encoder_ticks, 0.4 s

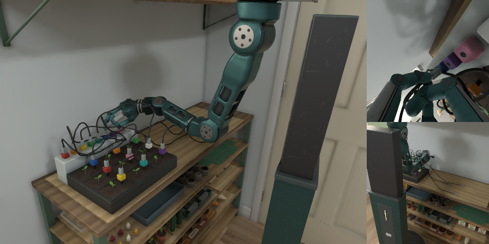R joints 12 11 90 61 -34 165, 620 53 1012, 55 65 -53, -82 30 -48, 9, tips 0 -1 147, -19 -11 99, -13 8 150. Torso joints 774. Base. Camera -101 779 1476, 41 -82 -41, -89 -46 3
2182,2178,3072,2746,1661,3926,9,0,-1,147,-19,-11,99,-13,8,150,774,0,0,2048

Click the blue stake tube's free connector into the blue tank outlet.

2174,2176,3035,2767,1672,3887,15,0,18,131,-19,-10,99,7,-4,136,773,0,0,2048
